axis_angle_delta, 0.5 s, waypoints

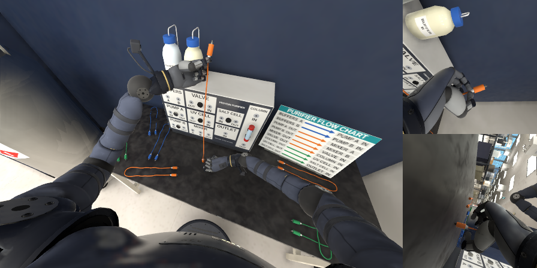R 490 51 47, 51 72 -47, -81 58 2, 21, tips 16 22 107, 17 72 107, 6 44 74, -10 40 66, -22 39 60. L 538 62 591, 5 -93 37, -93 9 34, 0, tips 18 -37 106, 19 -53 108, 6 -45 65, -10 -43 57, -22 -41 52. Base. Head 11 52. Camera 124 14 763, 61 12 -78, 19 -98 0

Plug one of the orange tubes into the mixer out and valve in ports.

right position: 0.0 0.0 0.0; rotation: 0.70 -0.03 -0.71 0.1; gripper: 2.1; thumb: 0.0 0.0 0.0; index: 0.0 0.0 0.0; middle: 0.0 0.0 -0.1; ring: 0.0 0.0 0.0; little: 0.0 0.0 -0.1
left position: 0.0 0.0 -1.4; thumb: 0.0 -0.5 -0.3; index: 0.1 0.5 -0.3; middle: 0.0 0.0 0.0; ring: 0.0 0.0 0.0; little: 0.0 0.0 -0.1
base: 0.0 0.0 0.0
